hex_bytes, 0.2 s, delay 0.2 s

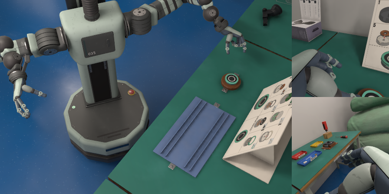R -414 1089 791, 79 45 -41, -44 -5 -90, 81, tips 13 -10 103, 18 89 104, 3 90 105, -11 90 102. L 393 1178 1146, 10 67 -74, -99 -2 -15, 42, tips 13 -2 104, 13 -76 106, 5 -37 62, -8 -34 55. Base. Camera 2089, -1 80 60, 100 1 0

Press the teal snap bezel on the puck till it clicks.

8008008008008008000008008008008008008008008008008008008008017FD7F68008008007B4800800800800800800800800800800800800800800800
